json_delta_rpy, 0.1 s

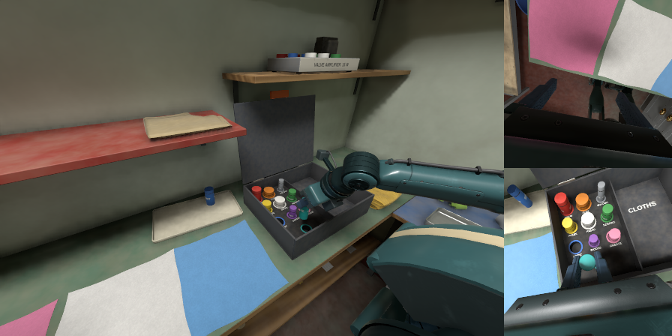R 364 -406 142, 57 -5 -82, -9 -100 0, 25. L 330 269 210, 0 0 -100, 0 -100 0, 110. Base. Head -33 30. Camera 105 -50 498, 73 -47 -50, -55 -84 0

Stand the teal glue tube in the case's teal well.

{"right": {"position": {"x": -5.6, "y": -3.9, "z": -9.6}, "rotation": {"roll": 0.0, "pitch": 0.0, "yaw": 0.2}, "grip": 0.17}}
